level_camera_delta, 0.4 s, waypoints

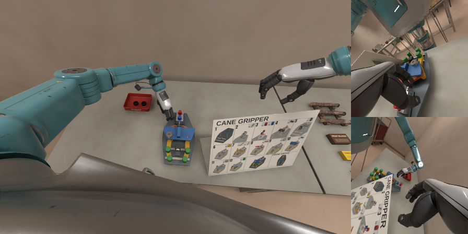R 317 313 276, 0 100 1, -89 0 45, 44, tips 15 17 124, 24 76 125, 7 76 125. L -48 550 366, 3 100 -6, -58 6 81, 38, tips 15 -21 124, 24 -73 125, 6 -73 126. Base. Head 16 57. Camera 1425, 0 84 54, 100 0 0

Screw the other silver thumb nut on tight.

R500500500500500500499t500500500i500500500m500501500 L491533552503408503499t501500500i499500500m500500499
